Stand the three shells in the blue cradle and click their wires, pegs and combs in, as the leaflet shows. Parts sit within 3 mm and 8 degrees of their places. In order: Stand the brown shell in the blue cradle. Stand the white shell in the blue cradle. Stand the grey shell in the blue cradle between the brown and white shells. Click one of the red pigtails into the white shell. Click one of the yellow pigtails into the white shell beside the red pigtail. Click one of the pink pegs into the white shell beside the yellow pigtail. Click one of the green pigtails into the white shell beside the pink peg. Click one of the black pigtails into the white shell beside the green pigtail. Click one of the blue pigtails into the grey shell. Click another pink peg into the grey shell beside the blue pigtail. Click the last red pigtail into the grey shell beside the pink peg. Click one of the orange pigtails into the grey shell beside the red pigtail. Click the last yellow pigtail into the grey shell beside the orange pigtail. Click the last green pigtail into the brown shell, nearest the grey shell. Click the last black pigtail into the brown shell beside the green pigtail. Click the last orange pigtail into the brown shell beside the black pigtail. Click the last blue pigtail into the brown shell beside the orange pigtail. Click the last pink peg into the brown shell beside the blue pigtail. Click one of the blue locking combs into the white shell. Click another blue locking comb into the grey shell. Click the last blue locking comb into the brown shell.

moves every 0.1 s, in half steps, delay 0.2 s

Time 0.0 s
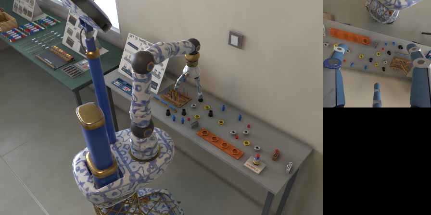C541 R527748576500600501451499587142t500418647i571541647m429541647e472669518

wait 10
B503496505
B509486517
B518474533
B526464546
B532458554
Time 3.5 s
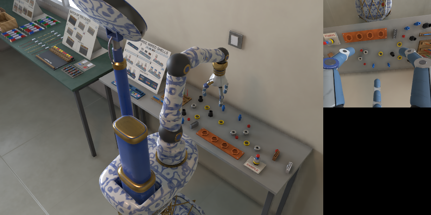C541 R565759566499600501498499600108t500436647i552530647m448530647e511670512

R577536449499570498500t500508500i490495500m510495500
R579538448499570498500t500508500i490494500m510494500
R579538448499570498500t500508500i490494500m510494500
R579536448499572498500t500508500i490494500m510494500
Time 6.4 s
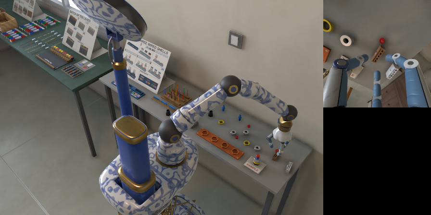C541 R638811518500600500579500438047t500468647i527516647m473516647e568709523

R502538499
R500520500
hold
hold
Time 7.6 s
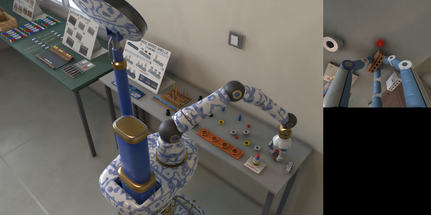C541 R639820518500600500578500437026t500479647i518511647m482511647e570714523

Rt500511495i491493495m509493495
Ri491492495m508493495
Rm507493496
Ri494493497
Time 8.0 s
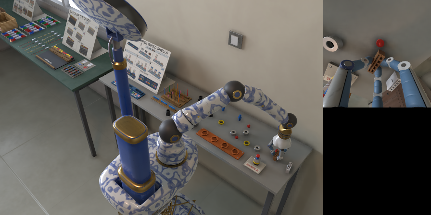C541 R639820518500600500578500437016t500480646i510509643m490509643e570714523

hold
R500496500
R500482500
R500464500
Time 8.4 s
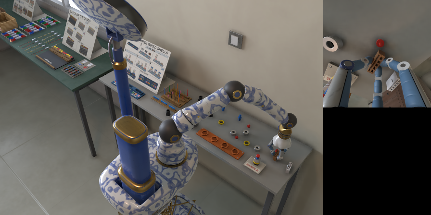C541 R639820518500600500578500437016t500480646i510509644m490509643e570714523

R500440500
R498422501
R492416506
R480422516500498500500
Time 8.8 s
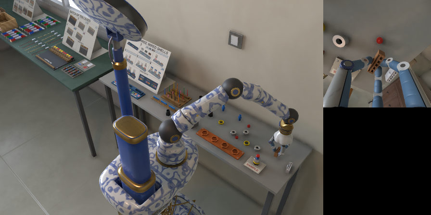C541 R639810518500600500578500437015t500480646i510509644m491509643e568710522

R456440535501490502500
R432464553502480503500
R419484561502476503500
R414494565503476500500
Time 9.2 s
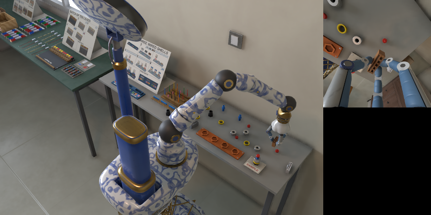C541 R630795525500600501582501443015t500480646i510509644m491509643e557696524

R414498568504478502500
R415500567502478503500
R414500568502476503500
R414498568504478502500
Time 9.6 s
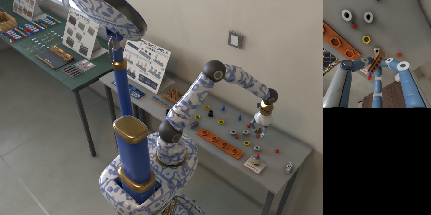C541 R611794539499600503591502458015t500480646i509509644m491509643e545687527

R414498565504478502500
R414500565502478503500
R414500568502478503500
R415500567504478502500
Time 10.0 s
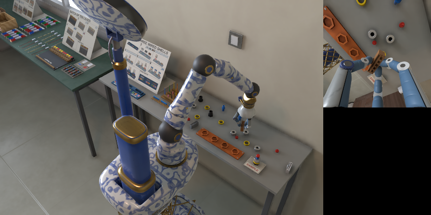C541 R595794552498600505596503472015t500480646i509509644m491509643e536682528

R414500565504476502500
R415500564502478503500
R415500567502478503500
R415498567504478502500
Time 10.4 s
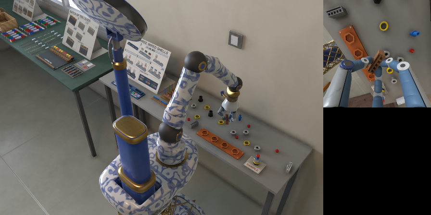C541 R576794566497600507599504489015t500480646i509509644m491509643e527678529

R414498568504478502500
R415500567504478502500
R415500567504478502500
R414498565504478502500
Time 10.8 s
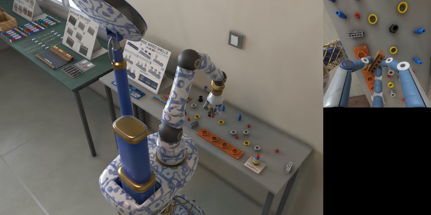C541 R555794583494600508600505508015t500480646i509509644m491509643e519677532

R414500565504476502500
R417500566504476502500
R415500567504478502500
R415500567504478502500
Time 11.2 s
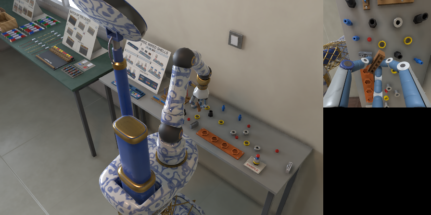C541 R536794597492599509597505525015t500480646i509509644m491509643e514678537

R415498567504478502500
R415498567504478502500
R415500567504478502500
R415500567504478502500
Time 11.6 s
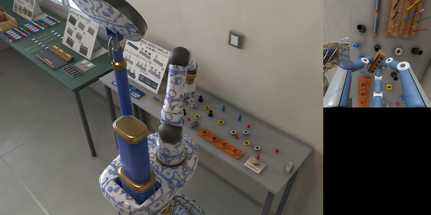C541 R518794611490599509591505541015t500480646i509509644m491509643e510681544

R414500565506478501500
R414500565506478501500
R415500567504478502500
R416500568504478502500
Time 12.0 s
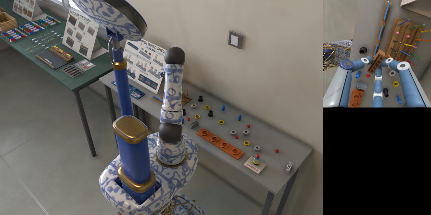C541 R499794626488599510583505556015t500480646i509509644m491509643e504686553

R420500563504478502500
R425500557504480502500
R445500543504486502500
R465498527503492500500
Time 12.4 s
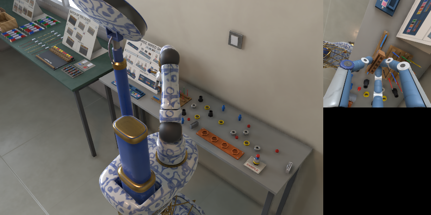C541 R481794639485598509573504568015t500480646i509509644m491509643e499694562

R484498512503496500500
hold
hold
hold
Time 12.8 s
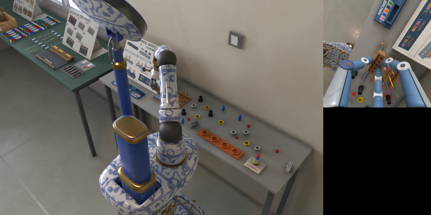C541 R476794643485598510570504571015t500480646i509509644m491509643e497696565

hold
B500504500
B500513500
B500522500
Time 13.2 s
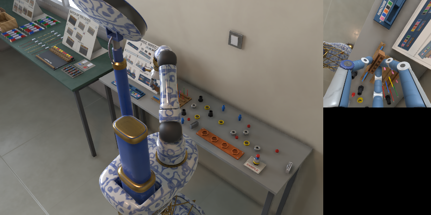C541 R476794643485598510570503571015t500480646i509509644m491509643e497696565

B499529500
B499536500
B499540500
B499542500
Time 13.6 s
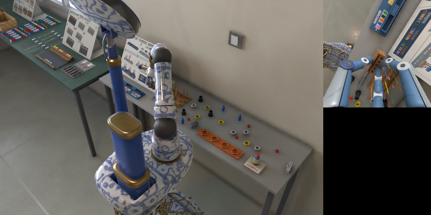C541 R469794650485598510570503571015t500480646i509509644m491509643e491696570

B498541500
B498538500
B499534500
B500527500
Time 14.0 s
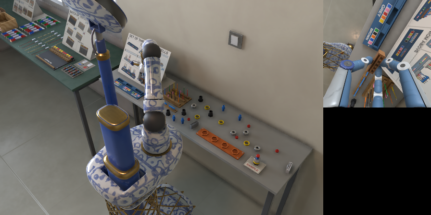C541 R454794663485598510570503571015t500480646i509509644m491509643e475696585

B500519500
R502498499 B499510500
hold
hold
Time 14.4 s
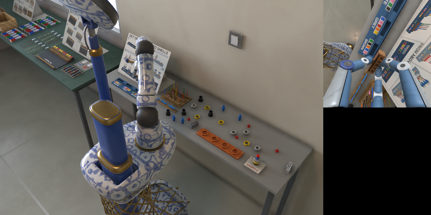C541 R448794670485598510570503571015t500480646i509509644m491509643e469696591

hold
hold
hold
R496508501
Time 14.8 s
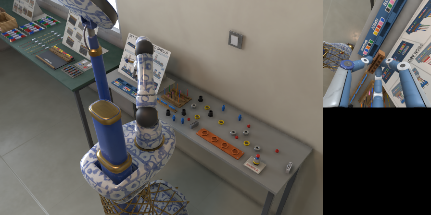C541 R448794669485598510570503571015t500480646i509509644m491509643e469696591

R493520501
R494534499
R498546501
R500552500
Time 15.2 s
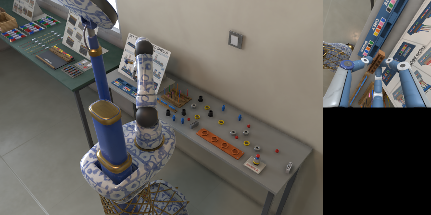C541 R447799669485598510570504571015t500480646i509509644m491509643e468698592

R500552500
R502540499
R500526500
R500514500
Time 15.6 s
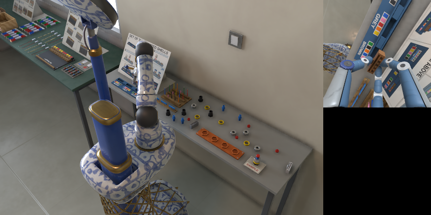C541 R447808669485598510570504571015t500480646i509509644m491509643e468702595

hold
hold
hold
hold
hold
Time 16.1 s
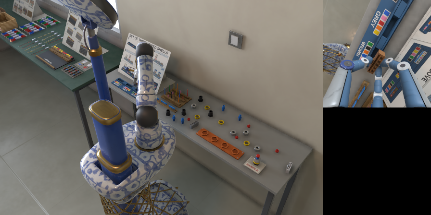C541 R447811670485598510570503571015t500480646i509509644m491509643e468704597

hold
hold
R498504494498498504500
R494510489496498508500
R497508492
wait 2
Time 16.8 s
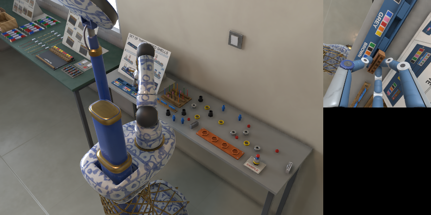C541 R446812668481598509569507572015t500480646i509509644m491509643e470704597

R502502499
R502504499498500501500
R500508500
R500510500
R499510498
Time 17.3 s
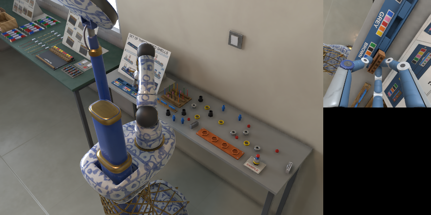C541 R447813668481598508569508572015t500480646i509509644m491509643e470705598

R500510497
R503508498
R506504495
R505502496498500497500
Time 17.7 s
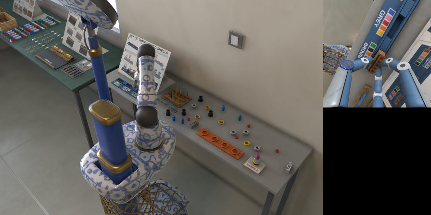C541 R446815668481598508569508572015t500480646i509509644m491509643e470706598

R500502500493500491500
R497504502487500487500
R495506504486500486500
R497506505487500487500
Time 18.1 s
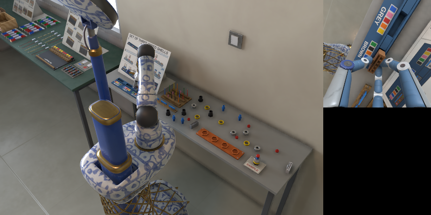C541 R447816668485599504570508571015t500480646i509509644m491509643e467708600

R497506505490500490500
R497506502495500494500
R498506501
R500506500
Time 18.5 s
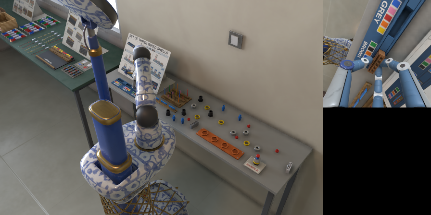C541 R446817668493600495570508571015t500480646i509509644m491509643e463714602

hold
R500500500
hold
hold
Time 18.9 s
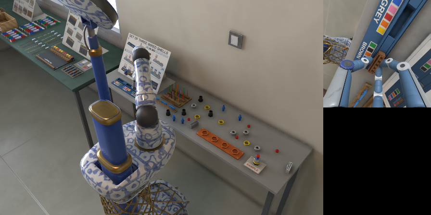C541 R446818668494600496570508571015t500480646i509509643m491509643e462714602

Rt500506497i498496498m502496498
Rt500501500i500499500m500499500
Rt500499500i501500500m499500500
Rt500499500i502501500m498501500
Rt500498499i502501500m498501500
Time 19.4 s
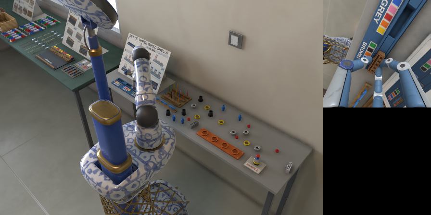C541 R446818668494600496570508571016t500478647i509510644m491510643e462714602

Rt500498499i503502500m497502500
Rt500492500i512505502m489505502
R502498499t500492501i518507503m487505503
Rt500494500i520507503m486504503
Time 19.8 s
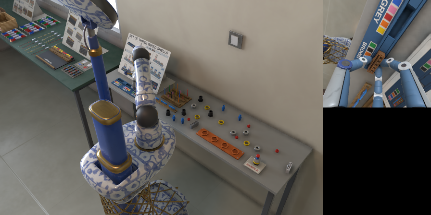C541 R446818668494600496570508571023t500475646i512511643m488512643e462714602

Rt500498500i518506502m487503503
Ri510503501m489503502
Ri499499500m489503502
Ri495498500m490504502
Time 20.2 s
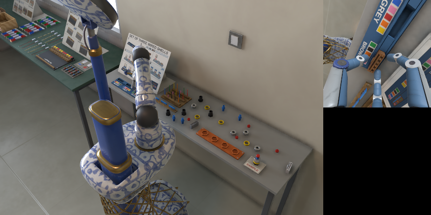C541 R446818668494600496570508571048t500469646i533518646m476514645e462714602

Ri494498500m492504503
R500496500
R500486500
R500476500m500501501
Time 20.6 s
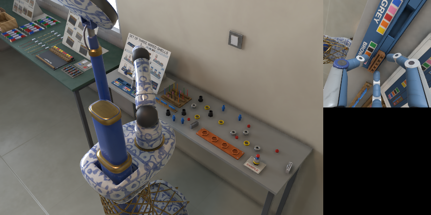C541 R446817668494600496570508571049t500469647i528516646m469516647e462713602

R502470499m505499499
R502476499m506498498
hold
hold
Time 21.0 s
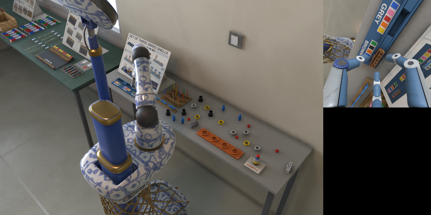C541 R446812668494600496570508571048t500469647i527516646m471517647e463711601

hold
R500482500t500499500i501500500
R500460500
R502438499
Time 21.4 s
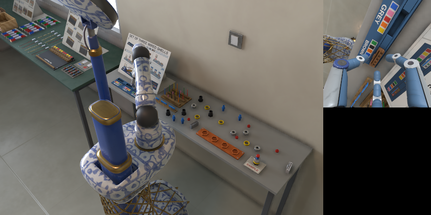C541 R446811668493600496570508571047t500469647i527516646m473516646e463710600

R506424495
R522426480499506498500
R544440463499512498500
R566466445497516500500
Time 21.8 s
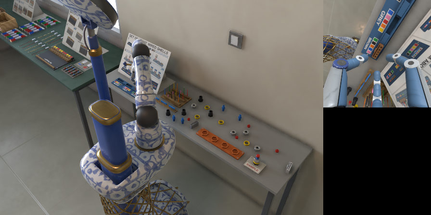C541 R447798667494600496571507570048t500468647i528516646m473516646e463705597

R582486436497520500500
R584498432499520498500
R584500432499520498500
R585500430499520498500
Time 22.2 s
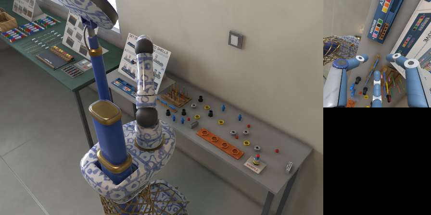C541 R464792654494600497580507559048t500468647i528516646m473516646e470690584

R584500432499520498500
R585500430499520498500
R585498430498520497500
R584498432498520497500
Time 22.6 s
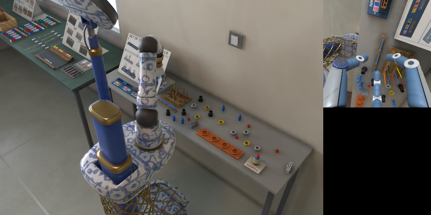C541 R483792639494600498589506546048t500468647i528516646m473516646e477682574

R584500432499522498500
R585500430497522500500
R586500432499520498500
R586500432499520498500
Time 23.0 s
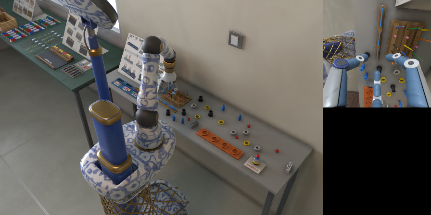C541 R501792624494600499595506531048t500468647i528516646m473516646e482678566

R584498432499520498500
R585500430498520497500
R584500432498520497500
R585500433499520498500
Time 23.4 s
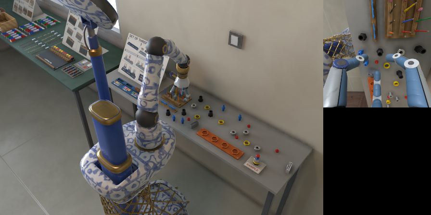C541 R520792609495600499598505517048t500468647i528516646m473516646e487676560

R585500430499522498500
R585500430499522498500
R584498432499520498500
R585498433500520497500
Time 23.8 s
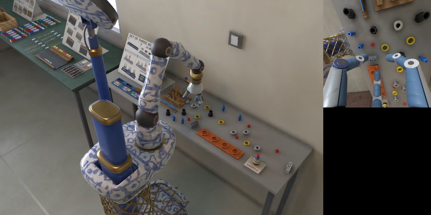C541 R539792594496600499600504501048t500468647i528516646m473516646e493676557

R585500433500520497500
R584500432498520497500
R582500433498520497500
R584500432499522498500
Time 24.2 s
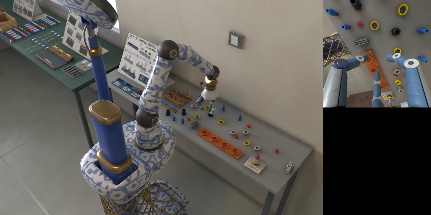C541 R555792581496600500599504488048t500468647i528516646m473516646e499678555

R585500430500522497500
R585500430500520497500
R585500430500520497500
R585500430499520498500
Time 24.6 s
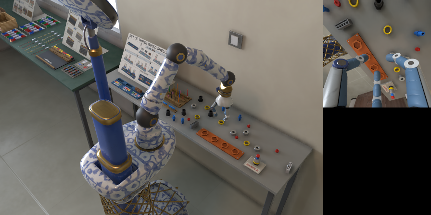C541 R575792565497600500596503471048t500468647i528516646m473516646e511683553

R584500432499520498500
R585500433499520496500
R585500433499520496500
R579500435500520497500
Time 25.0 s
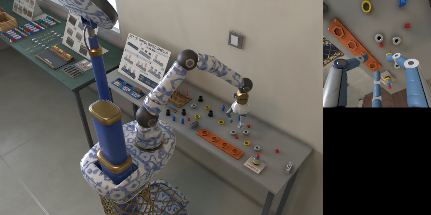C541 R594792550498600500590502456048t500468647i528516646m473516646e524691550

R571502442500518497500
R554500455500514497500
R535500473500508497500
R517500486499504498500
